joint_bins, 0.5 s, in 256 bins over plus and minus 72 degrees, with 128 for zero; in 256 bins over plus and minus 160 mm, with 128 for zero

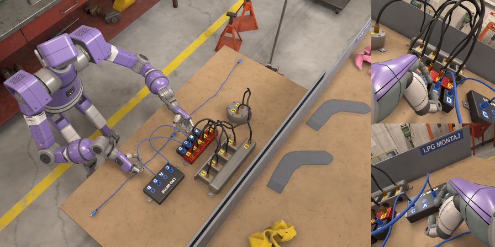R joints 47 21 -31 110 8 -59 90, 586 -41 88, 40 69 -61, 86 -50 0, 13, tips 17 28 106, 17 67 108, 6 43 74, -10 40 66. L joints 44 41 -21 98 36 -36 79, 622 215 77, 46 -71 -53, -84 -54 0, 11, tips 17 -28 106, 18 -66 107, 7 -43 74, -10 -40 66. Torso joints 444. Base. Camera 1274 -490 1639, -36 41 -84, 77 64 -3

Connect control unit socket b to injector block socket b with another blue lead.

139 152 133 140 156 97 106 37 128 128 128 128 128 128 128 128 128 128 128 128 140 142 117 142 135 97 116 35 128 128 128 128 128 128 128 128 128 128 127 128 128 128 128 128
